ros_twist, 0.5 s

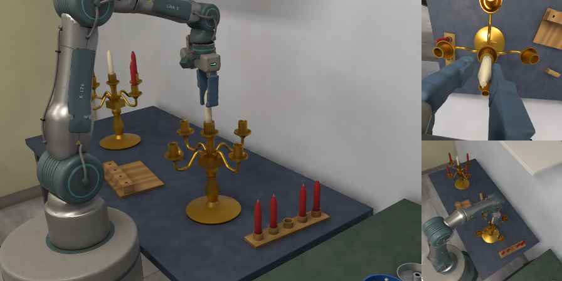R 500 42 373, 0 1 -100, 25 97 0, 31. Base. Camera -385 -1073 841, 58 72 -39, 77 -64 -5

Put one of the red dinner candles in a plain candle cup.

twist: {linear: {x: -0.006, y: -0.003, z: 0.115}, angular: {x: -0.02, y: 0.00, z: -0.02}}
gripper: {position: 0.031}
cmd_vel: {linear: {x: 0.000, y: 0.000}, angular: {z: 0.000}}
